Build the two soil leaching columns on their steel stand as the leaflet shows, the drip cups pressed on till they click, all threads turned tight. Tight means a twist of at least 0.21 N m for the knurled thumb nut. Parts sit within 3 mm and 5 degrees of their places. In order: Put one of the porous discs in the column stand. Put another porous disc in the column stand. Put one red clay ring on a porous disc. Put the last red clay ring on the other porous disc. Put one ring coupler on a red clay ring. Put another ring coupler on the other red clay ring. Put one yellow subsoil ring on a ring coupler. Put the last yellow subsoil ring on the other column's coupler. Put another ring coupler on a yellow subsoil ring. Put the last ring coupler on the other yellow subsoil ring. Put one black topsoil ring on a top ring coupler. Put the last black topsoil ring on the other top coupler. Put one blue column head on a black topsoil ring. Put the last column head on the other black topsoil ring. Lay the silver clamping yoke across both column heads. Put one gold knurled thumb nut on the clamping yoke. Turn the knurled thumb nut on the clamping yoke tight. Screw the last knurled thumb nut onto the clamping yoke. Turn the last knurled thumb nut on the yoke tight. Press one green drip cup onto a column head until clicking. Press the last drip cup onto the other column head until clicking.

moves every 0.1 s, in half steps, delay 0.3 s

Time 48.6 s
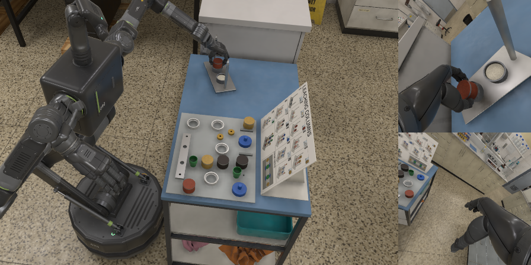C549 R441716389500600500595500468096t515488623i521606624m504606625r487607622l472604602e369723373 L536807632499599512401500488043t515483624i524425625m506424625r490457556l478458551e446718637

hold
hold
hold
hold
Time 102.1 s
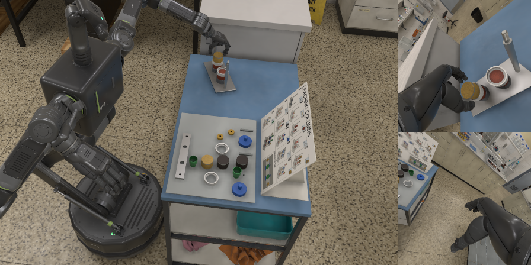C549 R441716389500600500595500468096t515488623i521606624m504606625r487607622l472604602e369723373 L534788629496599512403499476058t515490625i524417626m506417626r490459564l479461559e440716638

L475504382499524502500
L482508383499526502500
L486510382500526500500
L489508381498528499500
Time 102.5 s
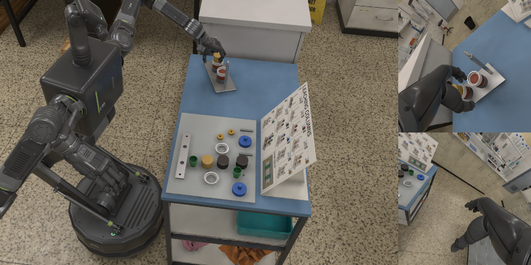C549 R441716389500600500595500468096t515488623i521606624m504606625r487607622l472604602e369723373 L526786608498599513401500487059t515490625i524416626m506415626r490459565l478461559e439715638

L490510378497530501500
L493510381499532502500
L496512380500532500500
L498512381500532500500
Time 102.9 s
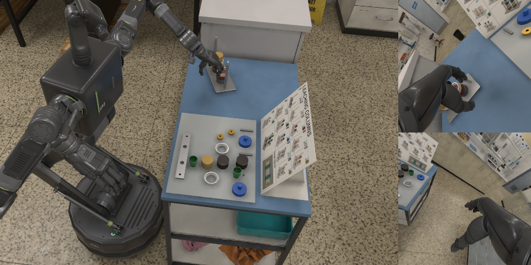C549 R441716389500600500595500468096t515488623i521606624m504606625r487607622l472604602e369723373 L523788584501599513400500505059t515490625i524416626m506415626r490459565l478461559e447721637

L496512380500532500500e580566457
L498512381500532500500e582558447
L498512379498532499500e580556437
L499512382500530500500
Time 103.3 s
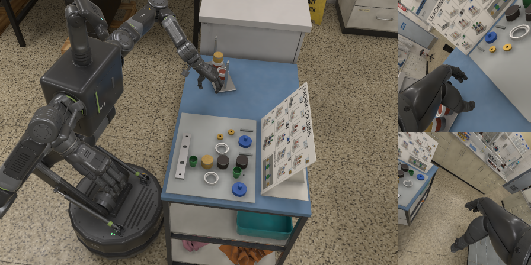C549 R441716389500600500595500468096t515488623i521606624m504606625r487607622l472604602e369723373 L522790560503599512404500527059t515490625i524416626m506415626r490459565l478461559e462733632

L498512381500530500500
L497514383500528500500
L499514384498526499500
L499514384498524499500
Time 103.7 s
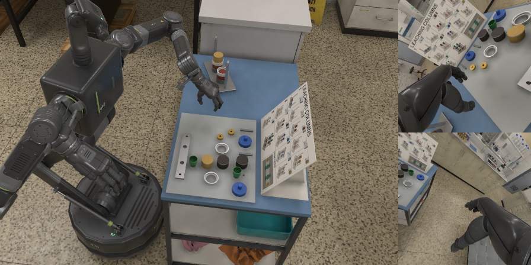C549 R441716388500600500595500468096t515488623i521606624m504606625r487607622l472604602e369723373 L521793536506599511412500547059t515490625i524416626m506415626r490459565l478461559e478745619

L497514383498522499500e551530404
L497514383498520499500
L498518385498514499500
L498520390500510500500
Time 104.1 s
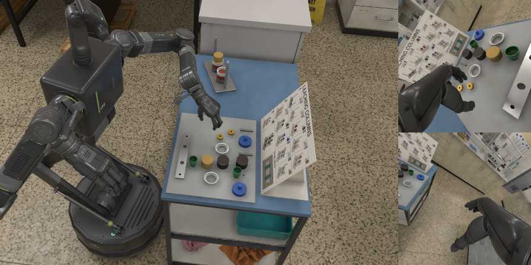C549 R441716388500600500595500468096t515488623i521606624m504606625r487607622l472604602e369723373 L521796512507599510422499563059t515490625i524416626m506415626r490459565l478461559e491755601

L499520408
L498522425498502499500
L499524452
L499524473
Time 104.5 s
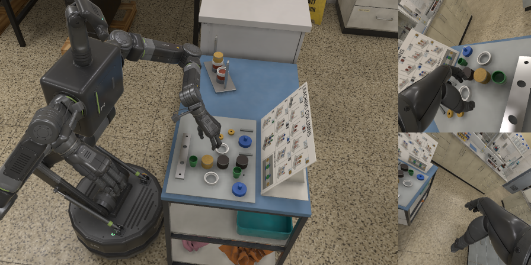C549 R441716388500600500595500468096t515488623i521606624m504606625r487607622l472604602e369723373 L521799488508599509430499571059t515490625i524416626m506415626r490459565l478461559e499761580

L500514489
hold
hold
hold
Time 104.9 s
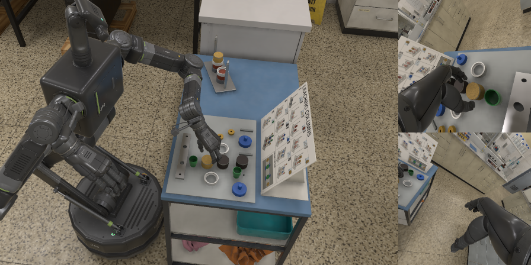C549 R441716388500600500595500468096t515488623i521606624m504606625r487607622l472604602e369723373 L520804476509599509430500572059t515490625i524416626m506415626r490459565l478461559e500764569

hold
L498498504
L498498505
L499498506
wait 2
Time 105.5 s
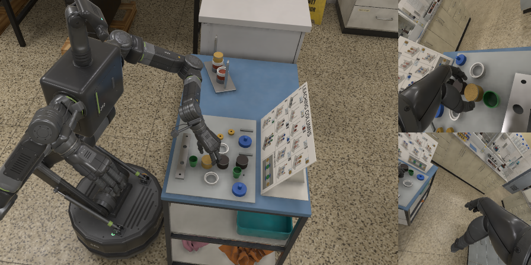C549 R441716388500600500595500468096t515488623i521606624m504606625r487607622l472604602e369723373 L520805476509599508430500572059t515490625i524416626m506415626r490459565l478461559e500765569

hold
L499512502
L499524502e497504501
L498534504
L499532502t500498500i500502500m500503500
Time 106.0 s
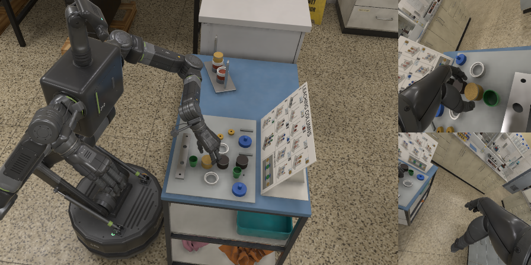C549 R441716388500600500595500468096t515488623i521606624m504606625r487607622l472604602e369723373 L520805476509599508430500572059t515490625i524416626m506415626r490459565l478461559e500765569

L499530502t500497500i500501500m500502500
L499520502t500492499i500503499m500504499r500500499l501500498
L499510502t500499500i500501500m500501500r500500501l501500500
Lt500495500i500504500m500504500r500500499l500500499
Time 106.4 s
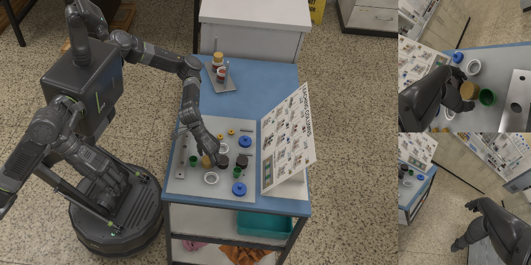C549 R441716388500600500595500468096t515488623i521606624m504606625r487607622l472604602e369723373 L520811476509599509430500572059t515490625i524416626m506416626r490459565l478461559e498767570

Lt499503500i500500501m500500501r500500501l500500501
Lt500498500i500502500m500502500
Lt500496500i500505500m500505500
hold
Lt499500500i500506500m500505500
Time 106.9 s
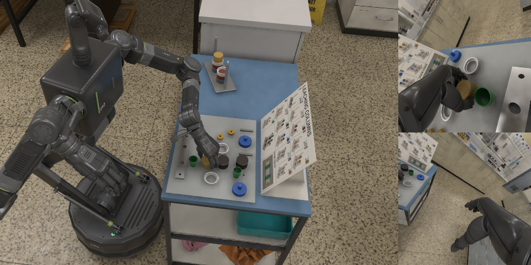C549 R441716388500600500595500468096t515488623i521606624m504606625r487607622l472604602e369723373 L520814476509599508430500572051t515485624i524420626m506420626r490460565l479461559e498768570

Lt500497499i500501499m500502499
Lt500491499i500503500m500504499r500500498l500500499
Lt501484497i499505499m500505498r500500497l501500497
Lt501484497i499506499m500506498
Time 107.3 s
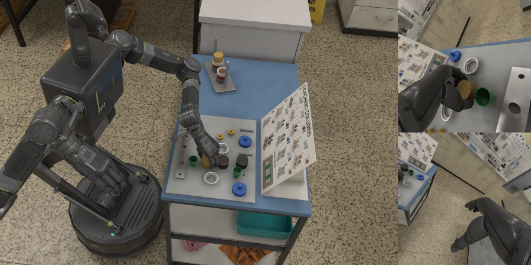C549 R441716388500600500595500468096t515488623i521606624m504606625r487607622l472604602e369723373 L520814476509599508430500572046t515485625i524424626m506424626r490459566l479461559e498768570

Lt501484498i499508499m500508498r500500497l501500497
Lr500500497
Lt501486498l500500498
Lr500500497l500500498
hold
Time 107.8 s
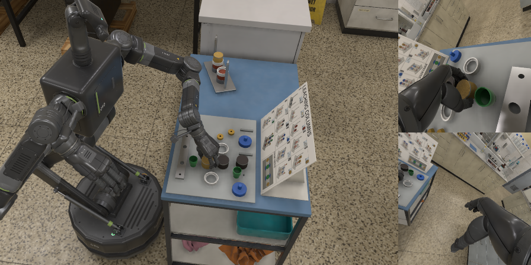C549 R441716388500600500595500468096t515488623i521606624m504606625r487607622l472604602e369723373 L520814476509599508430500572043t515482624i524424625m506423625r490460563l479461556e498768570

Lt501485497r500499497l500499498
L501488503
L500472504
L496456518r499499498l500499499
L490448542500498500500
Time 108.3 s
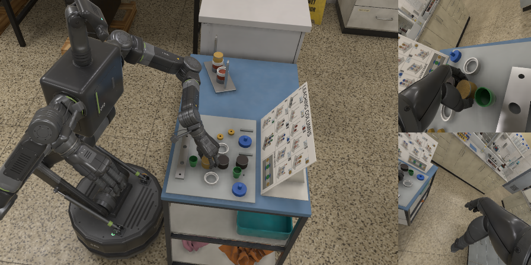C549 R441716388500600500595500468096t515488623i521606624m504606625r487607622l472604602e369723373 L520814476509599508430500572043t515482624i524424626m506424625r490460559l479460553e498768570

L488448571500496500500
L489454595500492500500
L490464612500488500500e481468599
L492470617502486501500
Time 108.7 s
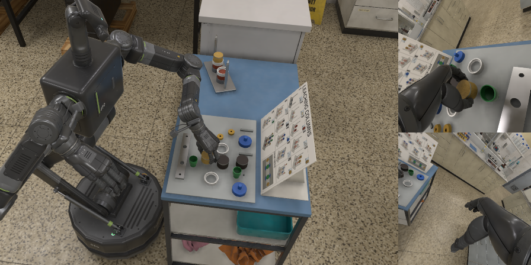C549 R441716388500600500595500468096t515488623i521606624m504606625r487607622l472604602e369723373 L519807480509599508430500571043t515482624i524424626m506424625r490458557l478459552e499765573

L499472617501484503500
L503476617499482502500
L507476619500482500500
L509478620502482501500
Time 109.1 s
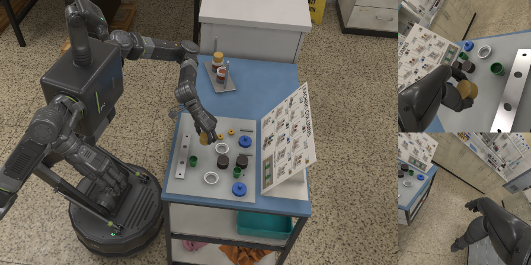C549 R441716388500600500595500468096t515488623i521606624m504606625r487607622l472604602e369723373 L517799501509599509425501566043t515482624i524424626m506424625r490458556l478459552e495759592

L511476619502480501500
L511480619500478500500
L510478616500478500500
L509478618500480500500
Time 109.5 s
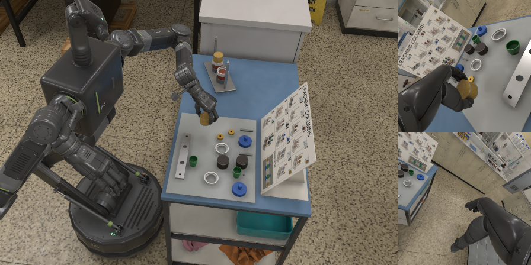C549 R441716388500600500595500468096t515488623i521606624m504606625r487607622l472604602e369723373 L518794524507599510417501556043t515482624i524424626m506424625r490458556l478459552e484751612

L510478618502480501500
L509480620502478501500
L508480617500478500500
L508480617500480500500
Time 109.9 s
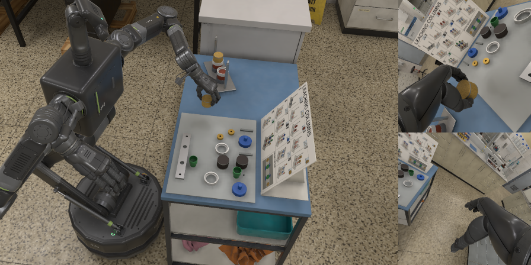C549 R441716388500600500595500468096t515488623i521606624m504606625r487607622l472604602e369723373 L520790548506599511410501544043t515482624i524424626m506424625r490458556l478459552e468738628

L508480617500482500500e415440519
L509482618500482500500
L517484616500484500500
L525490618502486501500
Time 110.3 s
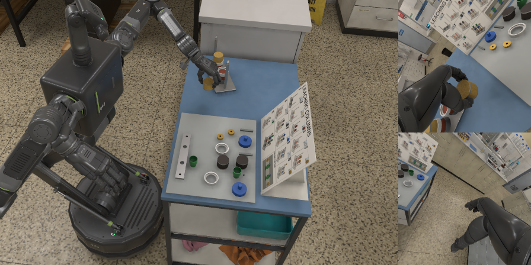C549 R441716389500600500595500468096t515488623i521606624m504606625r487607622l472604602e369723373 L521786572504599512405501530043t515482624i524424626m506424625r490458556l478459552e450723636

L540498607500488500500
L560510592500490500500
L571522568
L572534540
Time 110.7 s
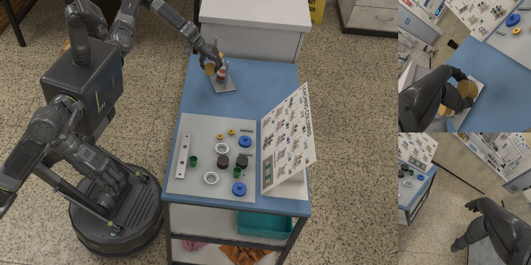C549 R441716389500600500595500468096t515488623i521606624m504606625r487607622l472604602e369724373 L524784595503599512402501519043t515482624i524424626m506424625r490458556l478459552e437714638

L556538518
L533536504
L515524500
hold
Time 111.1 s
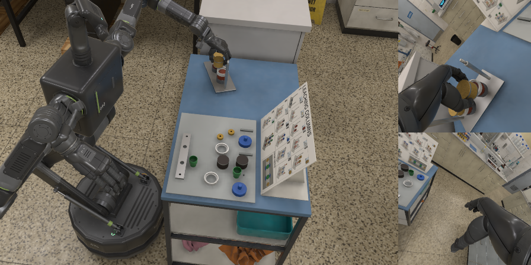C549 R441716389500600500595500468096t515488623i521606624m504606625r487607622l472604602e369724373 L536788611502599512401500515043t515482624i524424626m506424625r490458556l478459552e442717637

hold
hold
hold
hold
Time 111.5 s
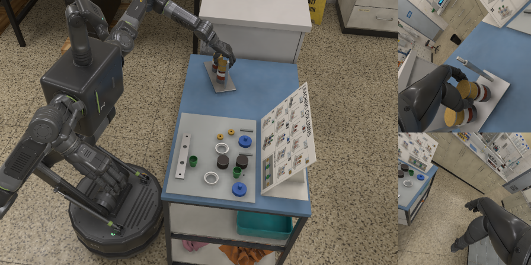C549 R441716389500600500595500468096t515488623i521606624m504606625r487607622l472604602e369724373 L541793611502599512401500515043t515482624i524424626m506424625r490458556l478459552e447720637

L502498496
L502498495
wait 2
L501498498
hold
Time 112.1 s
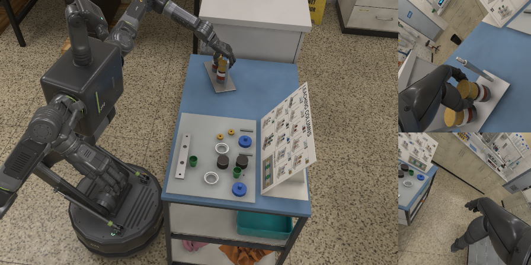C549 R441716389500600500595500468096t515488623i521606624m504606625r487607622l472604602e369724373 L541793611502599512401501515043t515482624i524424626m506424625r490458556l478459552e447720637

hold
L501502498
L500506500497500501500
L500508500
L500508500
L501510498
L501510498
